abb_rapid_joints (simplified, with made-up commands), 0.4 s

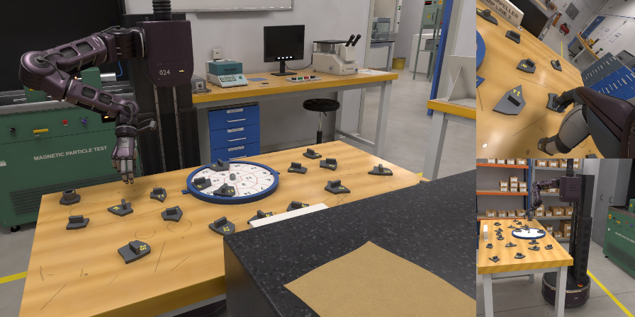R joints 79 58 -127 133 14 -78 120, 379 -217 67, 1 0 -100, 94 -35 1, 54, tips 13 6 104, 20 72 105, 5 73 105, -8 34 55, -18 33 50. Torso joints 702. Base. Camera 1412 -298 497, -86 36 -36, 40 92 -3
MoveAbsJ [79.3,58.4,-127.2,132.5,14.4,-77.7,119.8], v10, fine, tool0;
g_MoveTo 54.2;
Set_thumb [12.8,5.9,104.2];
Set_index [20.3,72.5,105.1];
Set_middle [5.3,72.9,105.2];
Set_ring [-8.2,34.3,54.9];
Set_little [-18.0,32.7,50.0];
Set_torso [701.6];
Set_base [0.0,0.0,0.0];

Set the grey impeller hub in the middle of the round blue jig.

MoveAbsJ [78.1,81.3,-125.7,129.9,12.8,-66.6,114.6], v300, fine, tool0;
Set_index [20.2,72.1,104.9];
Set_middle [5.3,73.0,105.2];
Set_ring [-8.2,34.2,54.7];
Set_little [-17.8,32.7,50.1];
Set_base [0.1,0.0,0.0];
